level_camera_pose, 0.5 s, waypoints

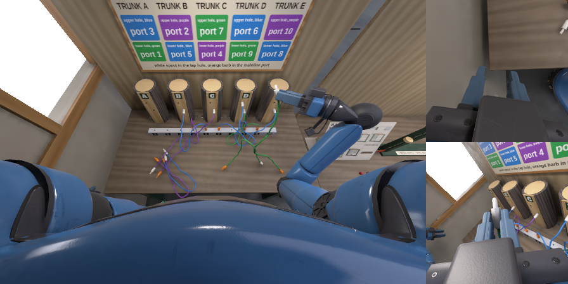R 233 357 372, -82 17 55, 57 35 74, 15. L -548 640 113, -22 84 50, 91 35 -20, 36. Base. Head 0 62. Camera 1738, 0 88 47, 100 0 0
R558589343418517555557535574015 L363660278478584550591535480036 B500500500 E500500

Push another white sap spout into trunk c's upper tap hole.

R558584343417515554556531577000
